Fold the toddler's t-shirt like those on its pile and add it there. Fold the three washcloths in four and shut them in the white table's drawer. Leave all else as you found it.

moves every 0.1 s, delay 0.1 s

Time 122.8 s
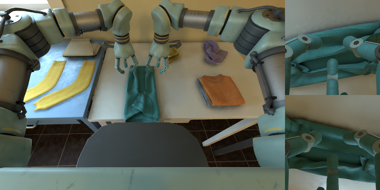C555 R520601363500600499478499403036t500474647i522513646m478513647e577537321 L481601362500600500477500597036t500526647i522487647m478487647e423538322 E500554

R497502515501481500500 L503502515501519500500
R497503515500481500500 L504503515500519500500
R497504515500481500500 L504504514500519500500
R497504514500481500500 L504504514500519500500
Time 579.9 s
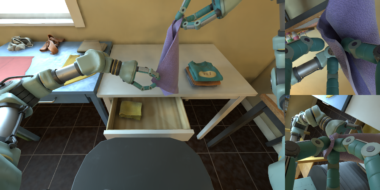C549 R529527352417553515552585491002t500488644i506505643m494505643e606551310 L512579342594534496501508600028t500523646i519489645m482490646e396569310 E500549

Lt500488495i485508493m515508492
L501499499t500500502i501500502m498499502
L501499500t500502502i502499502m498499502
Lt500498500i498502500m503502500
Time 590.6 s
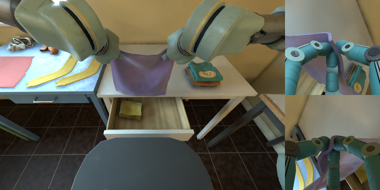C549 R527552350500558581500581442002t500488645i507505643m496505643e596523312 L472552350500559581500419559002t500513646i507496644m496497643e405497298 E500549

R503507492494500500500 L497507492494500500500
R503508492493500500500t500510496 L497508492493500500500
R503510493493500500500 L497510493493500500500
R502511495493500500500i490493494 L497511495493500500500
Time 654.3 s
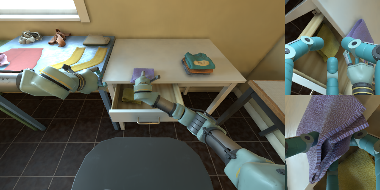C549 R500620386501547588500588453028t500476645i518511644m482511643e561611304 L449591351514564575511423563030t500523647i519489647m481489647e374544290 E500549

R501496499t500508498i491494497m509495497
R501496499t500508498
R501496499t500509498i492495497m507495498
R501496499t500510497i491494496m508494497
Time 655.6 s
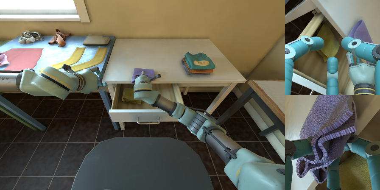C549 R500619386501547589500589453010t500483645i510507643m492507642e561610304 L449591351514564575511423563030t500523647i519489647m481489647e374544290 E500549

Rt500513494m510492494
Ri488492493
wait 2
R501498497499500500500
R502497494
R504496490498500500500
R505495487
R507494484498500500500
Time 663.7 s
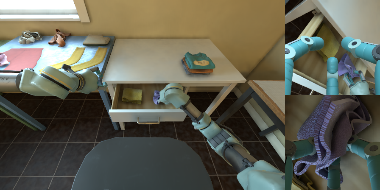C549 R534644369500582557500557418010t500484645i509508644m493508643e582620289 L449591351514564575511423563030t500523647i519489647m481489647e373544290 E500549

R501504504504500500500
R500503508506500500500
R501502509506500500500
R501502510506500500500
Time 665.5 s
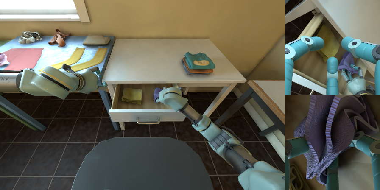C549 R534647374500576565500565424031t500476647i519512646m480512646e583620288 L449591351514564575511423563030t500523647i519489647m481489647e373544290 E500549

R501498499t500498500i508504501m498501500
Ri506503500
Rt500497500i507503500m498501500
hold
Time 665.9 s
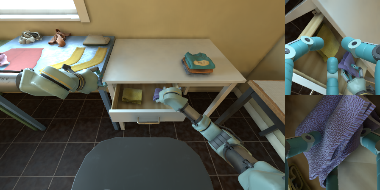C549 R535647374500576565500565424041t500474647i527515647m476513647e583620288 L449591351514564575511423563030t500523647i519489647m481489647e373544290 E500549

R500498500t500497500i504502500
hold
Rt500496500i503503500m497502500
R501498499i502502500
hold
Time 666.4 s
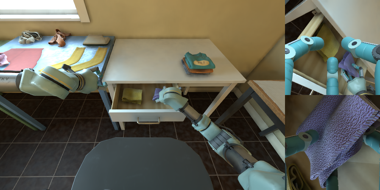C549 R534647375500576565500565424050t500469647i531517647m473515647e583620288 L449591351514564575511423563030t500523647i519489647m481489647e373544290 E500549

Ri500501500
Rt500497500i502502500m497502500
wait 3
Ri501500500
hold
Ri500499500
hold
Ri499499500
hold
hold
R500499498
R500498497499500500500i499500500
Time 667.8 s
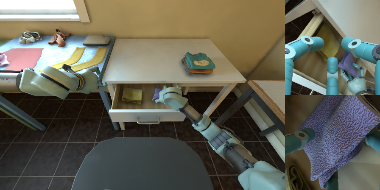C549 R535647375500576565500565424056t500464647i532518646m469518647e583620288 L449591351514564575511423563030t500523647i519489647m481489647e373544290 E500549

R500498495498500500500
R500498493
R500498492497500500500
R501499491497500500500
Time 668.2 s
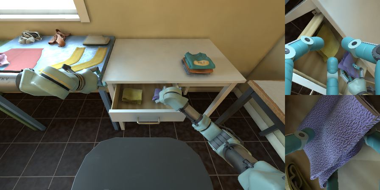C549 R534647373500577564500564423056t500464647i531518646m469518647e583620288 L449591351514564575511423563030t500523647i519489647m481489647e373544290 E500549

R500498490496500501500
R500499490496500501500e496502498
R501498490495500500500
R500498490494500500500
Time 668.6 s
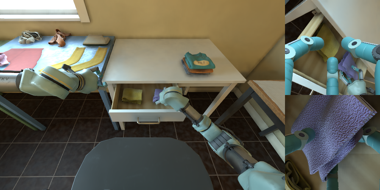C549 R534647370500580560499560420056t500464647i531518646m469518647e583620288 L449591351514564575512423563030t500523647i519489647m481489647e373544290 E500549

R500497489493500500500
R500497489493500500500
R501497488492500500500
R501497489491500500500
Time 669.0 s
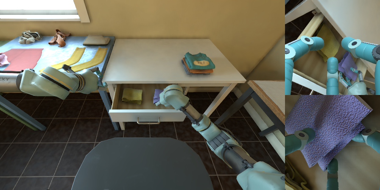C549 R534647366500584554500554416056t500464647i531518646m469518647e581622288 L449592351514564575511423563030t500523647i519489647m481489647e373545290 E500549

R501495490492500500500
R501493492493500500500
R500490493495500500500
R500486493
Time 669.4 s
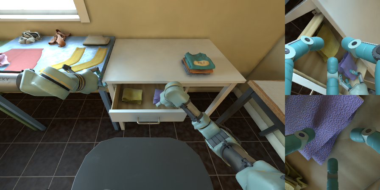C549 R535646363500589546500546411056t500464647i531518646m469518647e580621289 L449592351514564575511423563030t500523647i519489647m481489647e373545290 E500549

R500482494498500500500
R500478494498500500500e495495508
R501476495
R501475495500500500500
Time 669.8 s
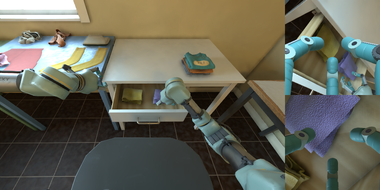C549 R534641361500590543500543410056t500464647i531518646m469518647e580619292 L449592351514564575511423563030t500523647i519489647m481489647e373545290 E500549

R502473496502500500500
R502471495503500500500
R503469495504500500500e510485512
R503467495504500500500e517477515
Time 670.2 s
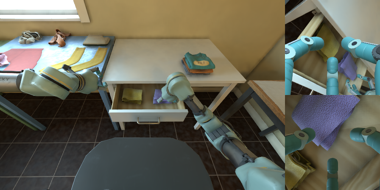C549 R535632360500589545500545411056t500464647i531518646m469518647e580617294 L449592351514564575511423563030t500523647i519489647m481489647e373545290 E500549

R504466496505500500500e523469518
R505465496504500500500e525464518
R505467496504500500500e524464517
R504470496503500500500e521466515
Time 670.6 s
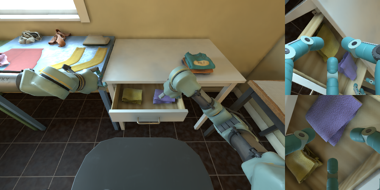C549 R536619359500587550500550413056t500464647i531518646m469518647e587606300 L449591351514564575512423563030t500523647i519489647m481489647e373544290 E500549

R503477496503500500500e515474511
R502483497e508483507
hold
R501494499
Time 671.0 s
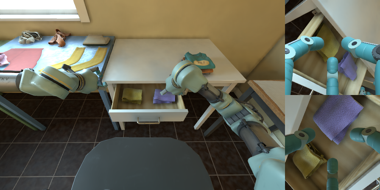C549 R537612358500585553500553415056t500464647i531518646m469518647e593596304 L449591351514564575512423563030t500523647i519489647m481489647e373544290 E500549

hold
R501498499
hold
Rt500505499i497498500m504497499 L501498499t500503500i503498500m497498500
R501494498502500500500t500506499i496497500m505497499 L502496499t500505500i505497500m495497500
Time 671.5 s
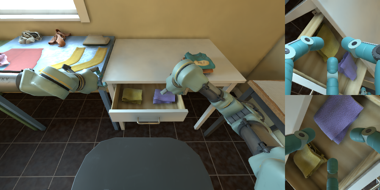C549 R537611358500585553500553415056t500464647i531518646m469518647e594595304 L449591351514564575511423563030t500523647i520489647m480489647e373544290 E500549

R502489497503500500500m505497500 L503494499500499500500
R504481496505499500500t500504500i496498500m504498500 L504491500
R505474495506498501500t500499500i499500500m501500500e512483502 L506488500500498500500
R506468494508497501500t500504499i494497498m505497498e516475503 L508485501500498500500
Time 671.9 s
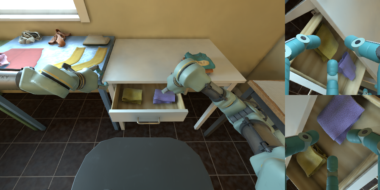C549 R538607357500583556500556417044t500471646i527515646m475515647e595594305 L449590351514564576511423563040t500528647i524486647m476486647e374543290 E500549

R507463493509497501500t500501500i498499500m501499500e517474503 L509483501500497500500
R508462492510497500500t500504499i495497498m506496498e515477502 L509482502500497500500
R508461492510498500500t500509497i489493496m512493495e513481501 L509482502500497500500
R508460492510498500500t500501500i498499500m502499500 L509482502500497501500
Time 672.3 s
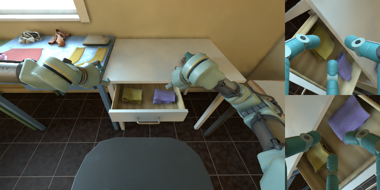C549 R540595356497576565503565424036t500473645i523513645m479512645e601585305 L452584352511564576509423564041t500528647i524486647m476486647e377538293 E500549

R507460493510498501500t500497501i504502502m495503502 L509482501500497500500
R507463493509497501500t500495502i507504503 L508484501
R506468493508497500500 L508485501500498500500
R505474494506498500500t500499501 L506488500
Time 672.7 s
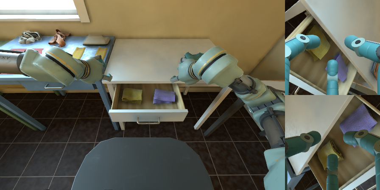C549 R542583354495568573504573432038t500473646i523514646m477513646e605578306 L455580353509564576507423564041t500528647i524486647m476486647e381534296 E500549

R503481496505499500500 L505490500500498500500
R502488497 L502494500500499500500
hold
hold
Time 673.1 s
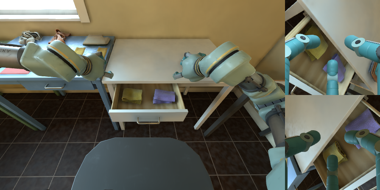C549 R543577353494564576505577436040t500472647i524514646m476514646e607573305 L456576354507564576506424564041t500528647i524486647m476486647e383530298 E500549

hold
hold
hold
L500499498
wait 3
B500501500
L500499499 B501504500
B501509500
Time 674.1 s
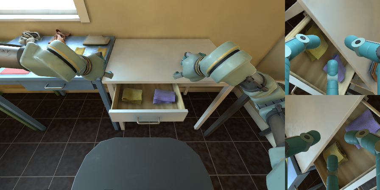C549 R543576353494564576505577436040t500472647i524514646m476514646e607573305 L456576353507564576506424564041t500528647i524486647m476486647e383530297 E500549

B502514500
B503519500
R497498499 B504524500
B504528499
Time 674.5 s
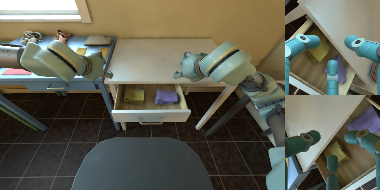C549 R542573355494564576505577436040t500472647i524514646m476514646e606570307 L455573355507564576506423564041t500528647i524486647m476486647e382527300 E500549

B505532499
B505536500
B506541500
B507545499
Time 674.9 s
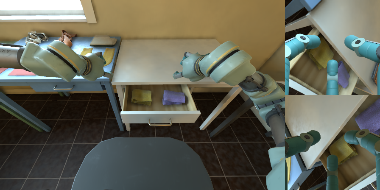C548 R543576354494564576505577436040t500472647i524514646m476514646e606572306 L455576355507564576506424564041t500528647i524486647m476486647e382529298 E500549

B508549499
B508553500
B508556500
B509559499
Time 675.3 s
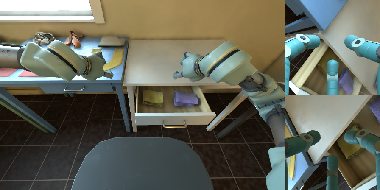C549 R542581355494564576505577436040t500472647i524514646m476514646e605578307 L454581356508564576506424564041t500528647i524486647m476486647e381534300 E500549

B509562499
B510565499
B510567499
B511569499
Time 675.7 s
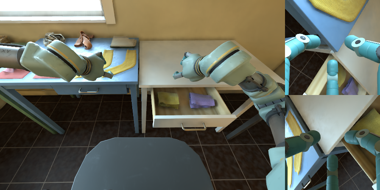C549 R542575354494564576504577436040t500472647i524514646m476514646e605572306 L454575355508564576507424564041t500528647i524486647m476486647e381528300 E500549

B511571499
B511573499
B511574499
B511575499
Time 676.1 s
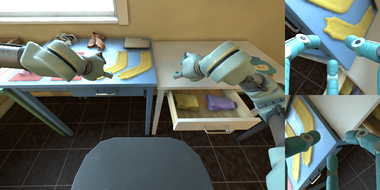C549 R537574352494564576505577436040t500472647i524514646m476514646e600571304 L449574352507564576506424564041t500528647i524486647m476486647e376528296 E500549

B512576499
B512577499
B512577500
B511577500
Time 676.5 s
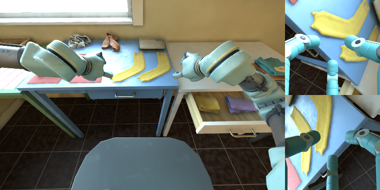C549 R543575353495564576504577436040t500472647i524514646m476514646e606571305 L455575355508564576507423564041t500528647i524486647m476486647e382528300 E500549

B511576499
B511575499
B511574499
B511572499
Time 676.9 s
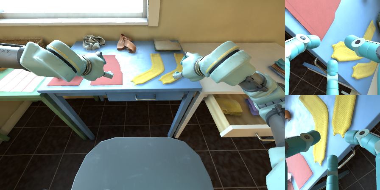C550 R544578353495564576504577436040t500472647i524514646m476514646e607575304 L456579354508564576507423564041t500528647i524486647m476486647e383532299 E500549

B511571499
B511569499
B510567499
B510564499
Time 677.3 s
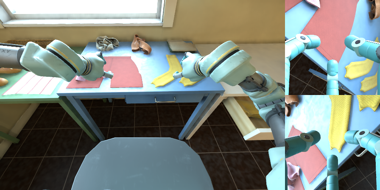C549 R544578351494564576505577436040t500472647i524514646m476514646e607575303 L456578352508564576506424564041t500528647i524486647m476486647e383532297 E500549

B509561499
B509558499
B508555500
B508552500
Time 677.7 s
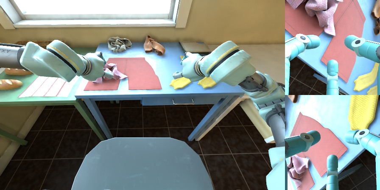C550 R543577352494564576505577436040t500472647i524514646m476514646e607574304 L455577352507564576506424564041t500528647i524486647m476486647e383531296 E500549

B507548499
B507544499
B506540500
B505535500
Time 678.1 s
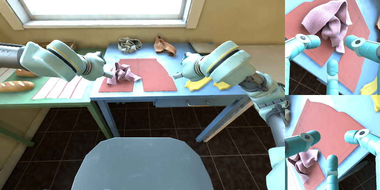C549 R541575353493564576506577436040t500472647i524514646m476514646e605572306 L453575353507564576505424564041t500528647i524486647m476486647e381529296 E500549

B505531499
B504527499
B503522500
B503517500
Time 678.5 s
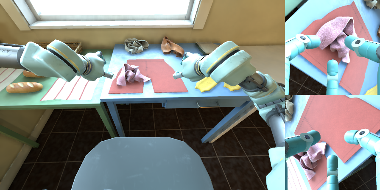C549 R544577353493564576506577436040t500472647i524514646m476514646e608573306 L456577353507564576505423564041t500528647i524486647m476486647e384530296 E500549

B502513500
B501508500
hold
hold
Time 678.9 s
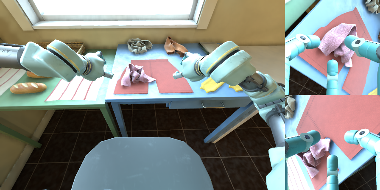C549 R544576354495564576505577436040t500472647i524514646m476514646e608573306 L457577355508564576506424564041t500528647i524486647m476486647e384530300 E500549

hold
hold
hold
hold
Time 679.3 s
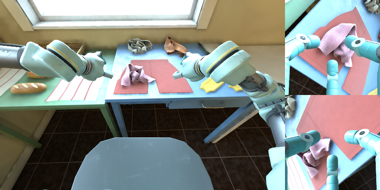C549 R544576354495564576504577436040t500472647i524514646m476514646e607573306 L457576355508564576507423564041t500528647i524486647m476486647e383530300 E500549

L501498500499498498500t500498499i497502499m503501499
L503498502498495497500t500493498i492505497m508505497
L506497506497492494500t500498499i498502499m502501499
L508497509496488492500t500495498i493504497m507504497
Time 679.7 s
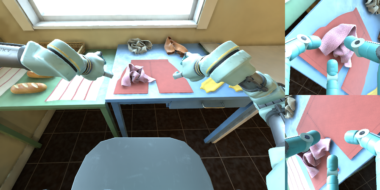C549 R544576354495564576504577436040t500472647i524514646m476514646e608573306 L457576356508565576504424565035t500526646i522487646m478487646e384530300 E500549

L510496511495485490500t500499501i500500501m500500501
L511495513495483488500t500498500i497502500m503502500
L512495514494482487500t500494498i492504497m508504497
L511495514494482487500t500499500i499500500m501501500
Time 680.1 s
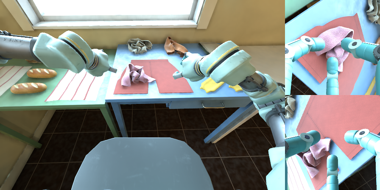C549 R544576354495564576504577436040t500472647i524514646m476514646e608573306 L460576360503569573485428568027t500522646i518490645m482489645e390526304 E500549

L511495514494481487500t500502502i503498502m497498502
L511495514494481487500t500504502m494497503
L511496514493481487500
L511496514493482487500
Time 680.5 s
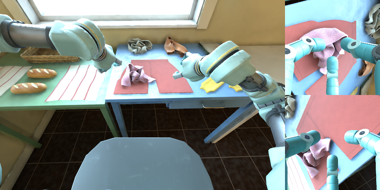C549 R544576354495564576504577436040t500472647i524514646m476514646e608573306 L464575365498574568459438567027t500522646i518489646m482489646e397523308 E500549

L511496514494482487500
L511496514494482487500
L511497514494481487500i501500500
L510498515494481487500
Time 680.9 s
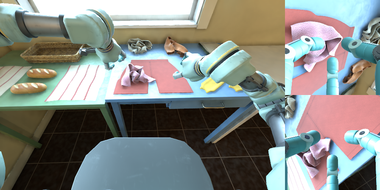C549 R544576354495564576504577436040t500472647i524514646m476514646e608573306 L467574370496579561437451560029t500523646i519489647m480489646e404521311 E500549

L510500515494481487500
L509502515494482487500
L510505515494482487500
L509506515494482487500
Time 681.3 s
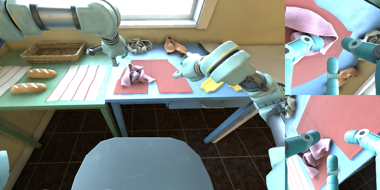C549 R544576354495564576504577436040t500472647i524514646m476514646e608573306 L471574375496584553418466546030t500523646i520489647m480489646e410520314 E500549

L509508515494482486500
L509509515494482486500
L509510515493482486500
L509510515494482487500
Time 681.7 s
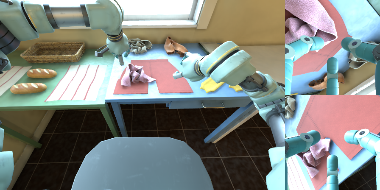C549 R544576354495564576504577436040t500472647i524514646m476514646e608573306 L474578380499589546406484529030t500523646i520489647m480489646e415523317 E500549

L508509514494483488500
L507508512495485490500
L505505510496488492500
L504504506497491494500
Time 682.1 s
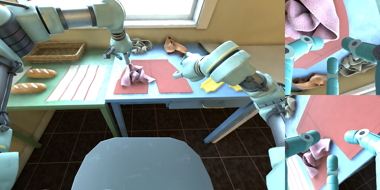C549 R544576354495564576504577436040t500472647i524514646m476514646e608573306 L477581386503592539400499509030t500523646i520489647m480489646e419526320 E500549

L502501503
L501500500500498498500
hold
L499498499
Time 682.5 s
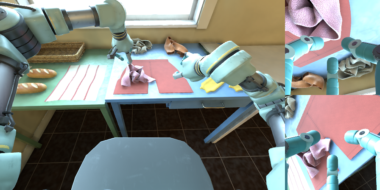C549 R544576354495564576504577436040t500472647i524514646m476514646e608573306 L479583387505593537400505501030t500523646i520489647m480489646e421527321 E500549

L499498499
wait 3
L498498499
hold
hold
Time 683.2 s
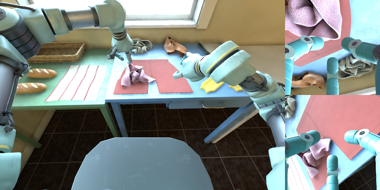C549 R544576354495564576504577436040t500472647i524514646m476514646e608573306 L479583388505593537400505501030t500523646i520489647m480489646e421527321 E500549

hold
L500502500t500496500i497502500m503502500
L500505501t500498500i496502499m503502499
L501511504t500494498i491505496m509505496
L500515506t500499500i497501499m502501499
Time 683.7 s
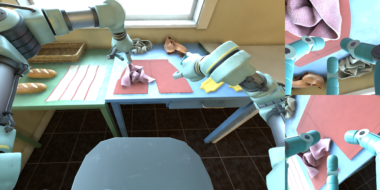C549 R544576354495564576504577436040t500472647i524514646m476514646e608573306 L479583388505593537400505501025t500521646i518490647m482490646e421528321 E500549

L501519508t500494498i493504497m507504497
L501521508t500501500i501500501m499499501
L501520508t500495498i494503498m505503498
L500518507t500502502i505497503m496497503
